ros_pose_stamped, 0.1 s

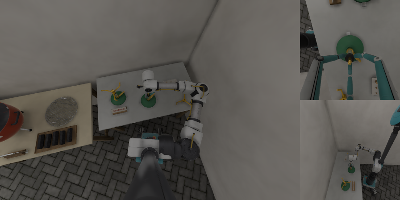R 469 40 151, -1 1 -100, 94 -34 -1, 30, tips 0 -23 199, 18 10 199, -17 10 199. Base. Camera 79 -1 1029, 36 2 -93, 6 -100 0
pose: {position: {x: 0.4694, y: 0.0401, z: 0.1509}, orientation: {x: -0.819, y: -0.574, z: 0.000, w: 0.007}}
gripper: {position: 0.0298}
thumb: {thumb_x: 0.0000, thumb_y: -0.0229, thumb_z: 0.1992}
index: {index_x: 0.0182, index_y: 0.0104, index_z: 0.1993}
middle: {middle_x: -0.0174, middle_y: 0.0102, middle_z: 0.1992}
base: {forward: 0.0000, left: 0.0000, turn_left: 0.000}

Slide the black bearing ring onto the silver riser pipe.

pose: {position: {x: 0.4698, y: 0.0372, z: 0.1950}, orientation: {x: -0.816, y: -0.578, z: -0.013, w: 0.020}}
gripper: {position: 0.0405}
thumb: {thumb_x: 0.0000, thumb_y: -0.0289, thumb_z: 0.1992}
index: {index_x: 0.0242, index_y: 0.0134, index_z: 0.1993}
middle: {middle_x: -0.0244, middle_y: 0.0132, middle_z: 0.1992}
base: {forward: 0.0000, left: 0.0001, turn_left: 0.000}
